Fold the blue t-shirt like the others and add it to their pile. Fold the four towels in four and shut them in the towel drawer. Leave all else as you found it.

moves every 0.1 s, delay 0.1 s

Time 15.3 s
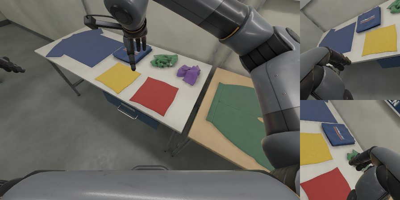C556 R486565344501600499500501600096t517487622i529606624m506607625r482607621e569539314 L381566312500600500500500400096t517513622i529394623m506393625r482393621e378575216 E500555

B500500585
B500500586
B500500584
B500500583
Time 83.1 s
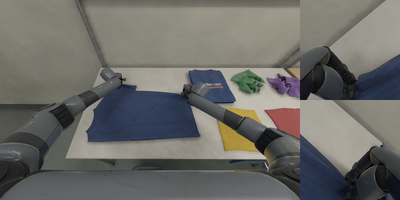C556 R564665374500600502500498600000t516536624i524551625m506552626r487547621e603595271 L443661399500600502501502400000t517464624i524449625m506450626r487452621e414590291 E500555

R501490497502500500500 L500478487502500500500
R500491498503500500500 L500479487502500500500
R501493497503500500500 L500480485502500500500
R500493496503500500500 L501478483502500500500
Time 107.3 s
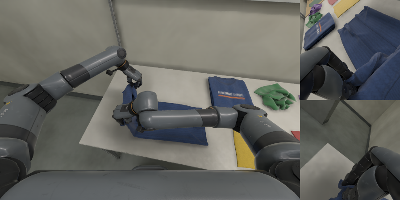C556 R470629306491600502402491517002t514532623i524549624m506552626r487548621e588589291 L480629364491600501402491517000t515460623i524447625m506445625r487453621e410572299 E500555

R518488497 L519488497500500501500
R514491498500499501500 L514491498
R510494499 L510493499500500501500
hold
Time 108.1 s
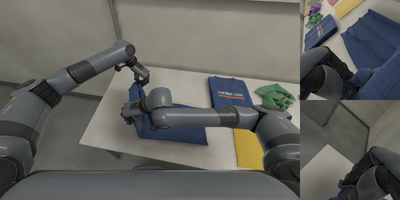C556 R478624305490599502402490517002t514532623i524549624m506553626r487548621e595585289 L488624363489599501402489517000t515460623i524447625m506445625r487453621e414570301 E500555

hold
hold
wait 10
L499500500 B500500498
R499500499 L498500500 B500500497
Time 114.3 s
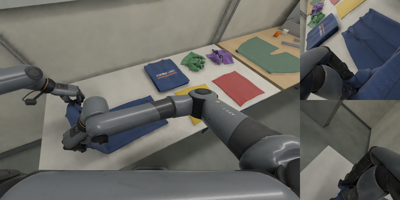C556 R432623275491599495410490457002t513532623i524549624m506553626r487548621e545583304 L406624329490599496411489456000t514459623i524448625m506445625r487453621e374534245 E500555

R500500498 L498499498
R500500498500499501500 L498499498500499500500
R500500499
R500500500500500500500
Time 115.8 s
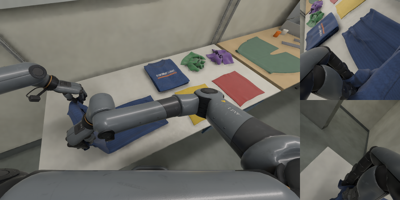C556 R438620278487599494411486458002t513532623i524549624m506553626r487548621e554583304 L412620332487599494411486457000t514459623i524448625m506445625r487453621e374537247 E500555

R523492512498501503500 L525492513499501503500
R522494511499500503500 L524494512499501503500
R522496511499500503500 L524496511498502503500
R523498511499501502500 L524497511498502503500
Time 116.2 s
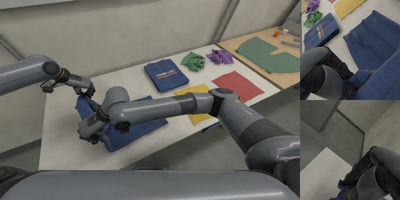C556 R447617283482598492411481459002t513532623i524549624m506553626r487548621e566583304 L422617337483598492411481459000t514459623i524448625m506445625r487453621e374547255 E500555

R523499512499501503500 L524499512499501503500
R522500511498500503500 L523501512499500503500
R522503511498500503500 L524503511498500503500
R523506511498500503500 L524505511498500504500
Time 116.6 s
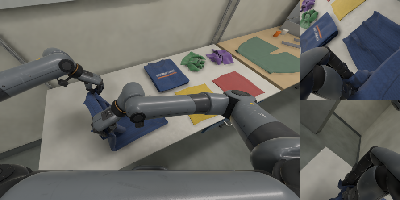C556 R457617288478597490411476461002t513533623i524549624m506553627r487548621e578583300 L432617342478597490412476460000t514459623i524448625m506445625r487453621e377555264 E500555

R523508511498500504500 L524507512499500504500t509460477
R523510511498500504500 L524509512499501504500e514513525
R524512511498500504500 L523511511498501504500
R523513511498500504500 L524513511499500504500
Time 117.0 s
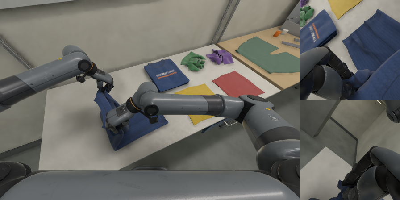C556 R467620293472595487413469462002t513533623i524549624m506553627r487548621e589584294 L442620347472595487413469462000t513459623i524448625m506444626r487453621e383562275 E500555

R522514511498500503500 L523514510499500504500
R522515511499499503500 L522514510499500504500
R522516510499499503500 L522515510499500504500
R521515510498500504500 L522515510499500504500
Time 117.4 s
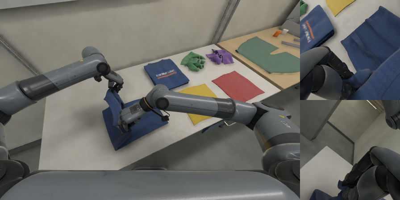C556 R477627298466593485415463462002t513533623i524549624m506553627r487548621e597585288 L452626352466593485415463462000t513459623i524448625m506444626r487453621e392568285 E500555

R521515510498500504500 L521514510498500504500
R520515510498500504500 L520514510498500504500
R519517509498500503500 L519516510499500504500
R519518509498500503500t510543478 L519517509499500504500
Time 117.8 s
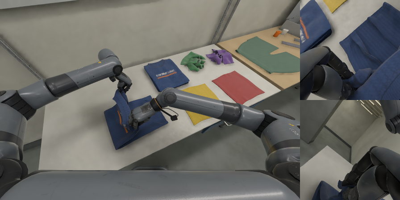C556 R485633302460590482418456463001t513533623i524549624m506553627r487548621e601588282 L461633356461590482418456463000t513459623i524448625m506444626r487453621e401572293 E500555

R519519509498500504500 L518518509499500504500
R519520509498500504500e503506490 L518519509499501504500
R518520509498500504500m500482490e501506492 L517520509499501504500
R518520508498500504500e500507492 L517519509499500504500
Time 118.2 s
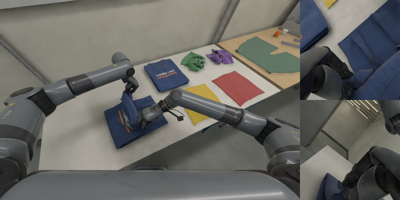C556 R493641306455587480421450465001t512533623i524549624m506553627r487548621e602591277 L469641360455587480420450465000t513458623i524448625m506444626r487453621e413575299 E500555

R517520508498500504500 L517519508499500504500
R517521508498500503500 L517519508499500504500
R518521508499500503500 L518520509499500504500
R517521507499499504500 L517520509499500504500
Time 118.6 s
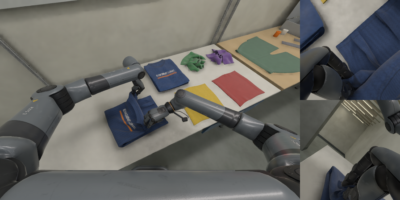C556 R501650310450583478424445467001t512534623i524549624m506553627r487548621e601595274 L477650364450583477424445466000t513458623i524448625m506444626r487453621e426578303 E500555

R516519507498499504500 L516518507499500504500
R514517506498500503500 L513516506499500504500
R510513504499500502500 L510512505
R507510502499500502500 L507509503500500502500
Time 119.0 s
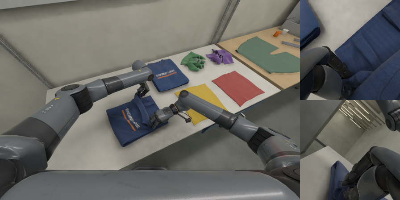C556 R507658312445580475427440468001t512534623i524549624m506554627r487548621e598598273 L483658366445579475427439468000t513458623i524448625m506444626r487453621e440580305 E500555

R504505501 L504505502
hold
R500500500
hold
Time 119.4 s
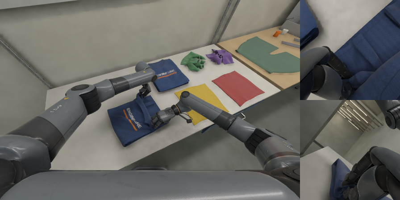C556 R509660313444579475428438468001t512534623i524549624m506554627r487548621e597599273 L484660367444579475428438468000t513458623i524448625m506444626r487453621e443580305 E500555

hold
R501499500500500499500t510541480i498475487 L501499500500501499500t510462478i498525487m500515492r500499500
R502499501501500498500t508530487i499486493m500490493r499506500 L502498500500501498500t507474487i499515493m500508495r499493501
Rt505506498i501507500m500509499r499514501 L502498501501500498500t505500498i501495499m500494498r499484501
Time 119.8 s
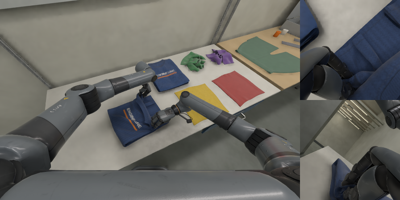C556 R509660313444579475427439468001t512534623i524549624m506554627r487548621e598598273 L485660367444579475427439468000t513458623i524448625m506444626r487452621e442580305 E500555

R501498500501500499500t505488500i502522500m500516498r498522500 L501499501t504519501i502481500m500487499r498476500
R501498500501500498500t505484501i502521501m500515499 L501499501501500498500t504523501i502481500m500484499
R501498500t503482500i502520498m500514498r499510499 L502498501t502522501i502482499r499489499
R501498501501500498500t500493500i501508499m500507499r499506499 L502498500500500498500t500509500i501493499m500494500
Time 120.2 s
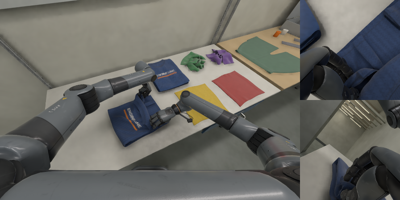C556 R509659313447581476426441467030t517523624i526570625m506569625r485569622e599597273 L485659368447581476426442467029t517475624i526431625m506430624r485429621e441580305 E500555

R501498501t499499500i500502499m500502499 L503498500500500498500i500498500
R501498501501500498500 L502499501501500498500t499499500r500499500
R501498500501500498500i500498500m500499500 L502499501
R500497500501500497500t500501500 L501497500501501497500
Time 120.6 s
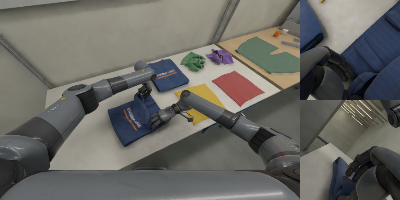C556 R510658314449583477424444466038t517520623i526574624m506573624r485574621e600596273 L487658368449583477424444467037t517480623i526426625m506426624r485427621e440580305 E500555

R500495500502500496500e506491504 L501495499502501496500
R500492501503500494500 L499493498503500494500e479498498
R500490501503500492500 L500490498504500491500
R499488501504501490500 L500489498504500489500
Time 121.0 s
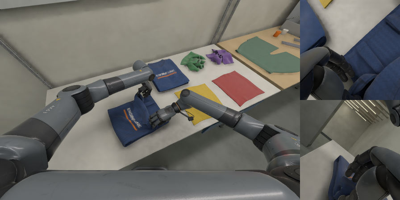C556 R510656314455587480420451464036t517520623i526573624m506573624r485574621e603592275 L487656368455587481420451465037t517480623i526427625m506426624r485427621e432580304 E500555

R499487501505501489500 L501488497504500489500
R499486502505500489500 L501488497504500489500
R499487502505500489500 L500488498505500489500
R499488501505500489500 L500488499504500489500
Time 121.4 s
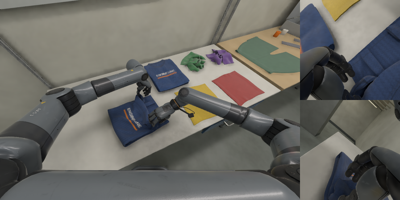C556 R510651315470595487413468462036t517520623i526573624m506573624r485574621e606585278 L488651368470595487413468462037t517480623i526427625m506426624r485427621e421581300 E500555

R500489501504500491500 L500490498503500491500
R500491500503500493500 L500493498503500493500
R500494501502500495500 L501495499502500495500
L501498499501500497500
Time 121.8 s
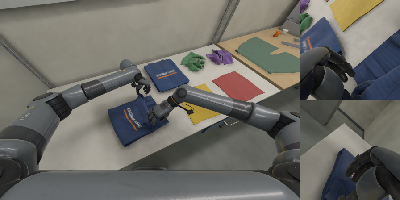C556 R511647315483598493410481461036t517520623i526573624m506573624r485574621e607581280 L488647367482598493410481461037t517480623i526427625m506426624r485427621e416582297 E500555

L500499500
hold
hold
R496500498501500498500 L500500500500500499500
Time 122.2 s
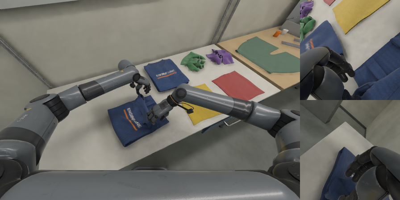C556 R511647316484598493410482460036t517520623i526573624m506573624r485574621e607581280 L488646367484599493410483461037t517480623i526427625m506426624r485427621e415582296 E500555

R490500497502500496500
R485499496503500495500 L499500499501500498500
R482500496503500493500 L499500499502500496500
R479500495504500492500 L499501499502499496500
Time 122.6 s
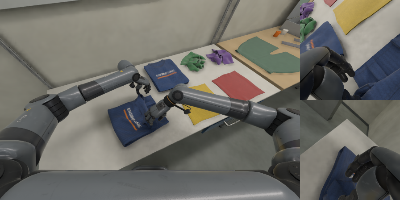C556 R507647314490599496409489460036t517520623i526573624m506573624r485574621e603581284 L488646367487599494409486460037t517480623i526427625m506426624r485427621e413583295 E500555

R478501494504500492500 L500500499502499496500
R480502495504500491500 L500500499502500496500
R481502495504500491500 L500501499502500495500
R483503496504500491500e481500515 L500501498502500495500
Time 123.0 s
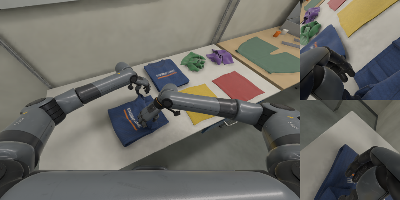C556 R498648313504600502409504459036t517520623i526573624m506573624r485574621e595582291 L489647367493600497409493459037t517480623i526427625m506426624r485427621e411585293 E500555

R485504496504500491500e481500514 L500502498502500495500
R486506496504500491500e481502512 L500502498502500494500
R488509496504500492500 L500503497503500492500
R489514497504500492500 L500505496504500491500
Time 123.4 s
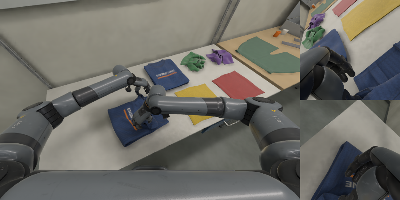C556 R492650311518598508410519460036t517520623i526573624m506573624r485574621e587583296 L489647366502600501409502459037t517480623i526427625m506426624r485427621e408587289 E500555

R490519497504500491500 L500507495505500490500
R492517498504500492500 L500506496505500490500
R496511499504500494500 L500506497504500491500
R503506502 L502505499503500494500
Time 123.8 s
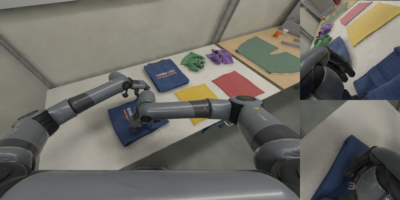C556 R489657311530595513414533462036t517520623i526573624m506573624r485574621e579586298 L490650365517598508410518460037t517480623i526427625m506426624r485427621e406591283 E500555

R508503504 L503505501502500496500
R513501506500500500500 L506504502501500496500
R517500507 L507504502501500496500
R520500508 L508503503501500497500
